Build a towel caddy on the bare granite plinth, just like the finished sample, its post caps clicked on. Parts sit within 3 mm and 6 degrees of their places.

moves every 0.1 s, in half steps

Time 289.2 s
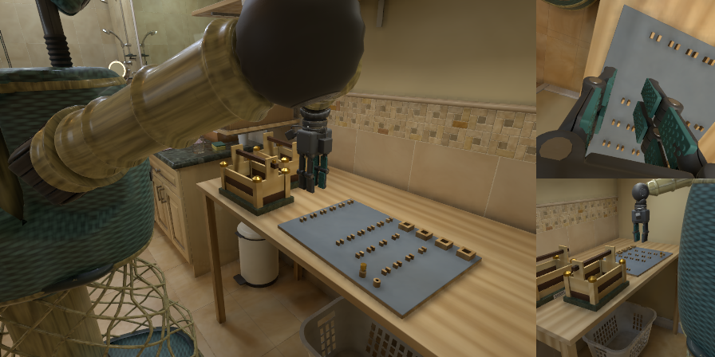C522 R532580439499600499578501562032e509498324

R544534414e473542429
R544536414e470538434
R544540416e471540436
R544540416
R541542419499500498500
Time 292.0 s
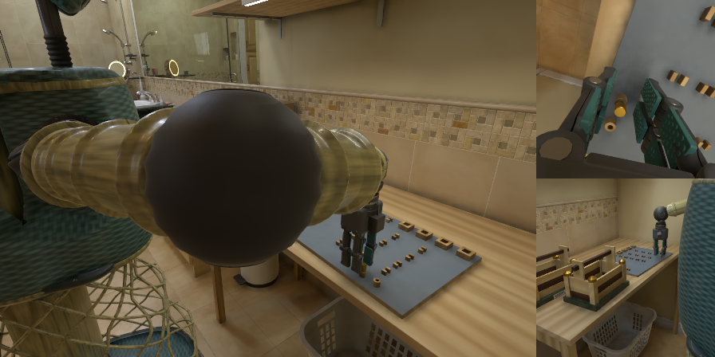C522 R553610399500600499578501562032e497519298

hold
R500500500500500500468
hold
hold
R498498501
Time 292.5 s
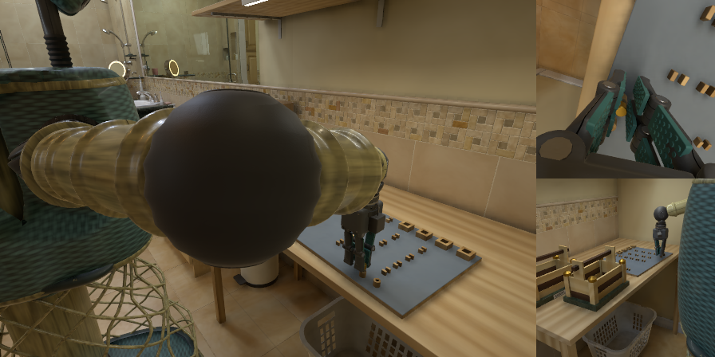C522 R553610399500600499578501562012e497519298

R498496501
R499482503
R499468503e494496494
R494462508
R487464519
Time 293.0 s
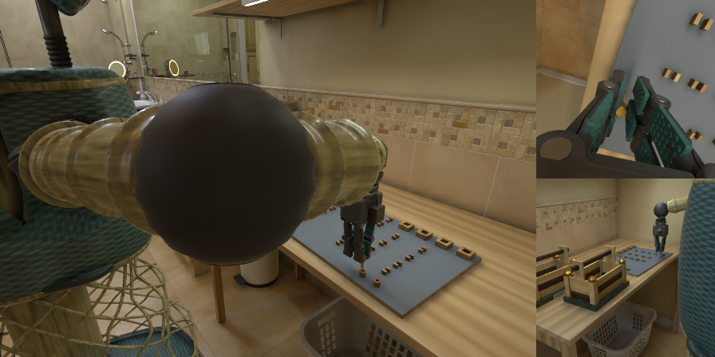C522 R552604400500600499578501562012e496518297

R477460539
R466454557
R454448572e522470535
R448450580e526468542
R447452582e529464550
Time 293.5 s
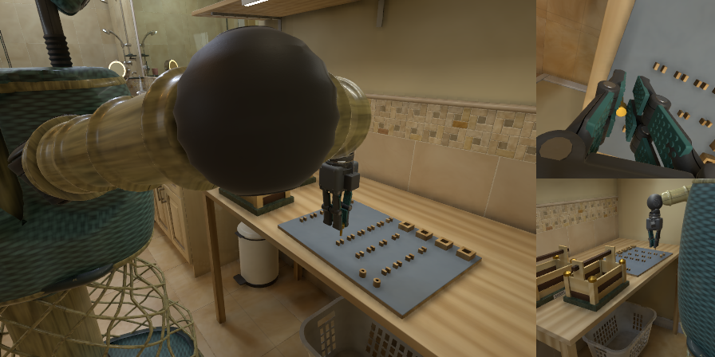C522 R541591417500600499578501562012e501510305

R449452584e529460556
R447454584e527460558
R446456585e527458563
R447458584e525456570
R446458587e523456570
